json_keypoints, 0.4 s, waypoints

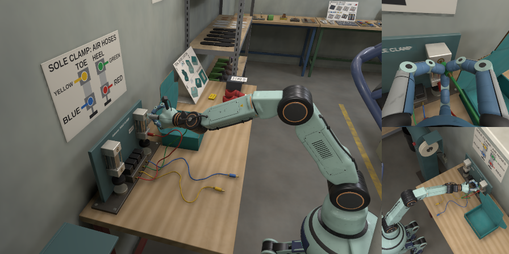R 750 -103 241, 92 -34 -22, -40 -82 -40, 9, tips 0 -10 131, 13 3 132, -14 7 133. Base. Camera 311 755 810, 24 -80 -55, -96 -29 1
{"arm": {"points": [640.0, -62.5, 267.3, 755.8, -90.9, 247.0, 744.1, -115.1, 235.2], "thumb": [0.0, -9.5, 130.6], "index": [12.7, 2.6, 132.3], "middle": [-13.9, 7.1, 132.7]}, "base": [0.0, 0.0, 0.000]}

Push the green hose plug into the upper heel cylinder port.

{"arm": {"points": [643.7, -57.7, 255.8, 758.3, -92.6, 243.6, 750.7, -108.8, 234.8], "thumb": [0.0, -8.0, 129.7], "index": [1.8, 1.5, 126.2], "middle": [-3.8, 2.1, 126.5]}}
